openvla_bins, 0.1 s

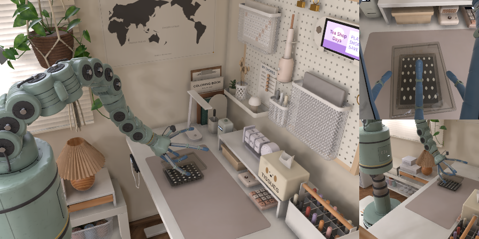R 27 181 1473, 69 48 54, -33 88 -35, 144, tips 0 -144 165, 133 -43 169, 44 61 194, 9 -12 175, -72 -23 194. Camera 973, -2 -87 -49

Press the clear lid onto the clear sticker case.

122 128 136 126 130 129 180 128 128 128 128 128 128 128 128 128 128 128 128 128 128 128
